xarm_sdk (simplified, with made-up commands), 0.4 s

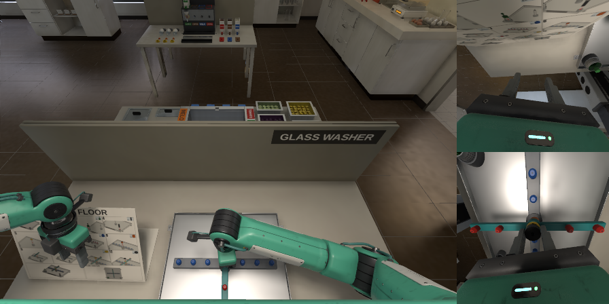R 330 13 139, -7 1 -100, 99 14 -6, 32. L 298 428 240, -33 10 -94, -31 -95 0, 53. Base. Head 0 48. Camera 131 3 868, 67 0 -74, 0 -100 0
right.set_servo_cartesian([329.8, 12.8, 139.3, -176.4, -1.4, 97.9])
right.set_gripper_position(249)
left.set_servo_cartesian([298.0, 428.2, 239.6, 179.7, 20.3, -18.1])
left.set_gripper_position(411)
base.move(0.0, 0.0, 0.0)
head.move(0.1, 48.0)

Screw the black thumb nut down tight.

right.set_servo_cartesian([329.9, 12.1, 138.7, -175.2, -0.9, 98.1])
right.set_gripper_position(334)
left.set_servo_cartesian([298.6, 428.1, 239.5, 179.7, 20.3, -18.1])
